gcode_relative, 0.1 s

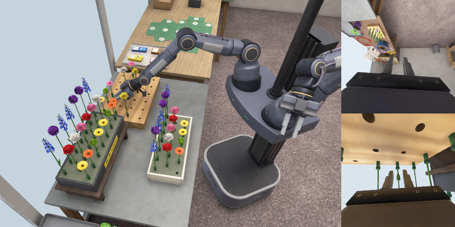R 759 -398 854, 77 -21 -61, 27 96 0, 26. L 302 370 1234, 51 51 -69, -71 71 0, 26. Base. Camera 866 693 1914, -25 -61 -75, -93 38 1

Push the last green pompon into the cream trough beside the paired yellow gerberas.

T1 G91 G1 X1.7 Y-0.9 Z-0.4
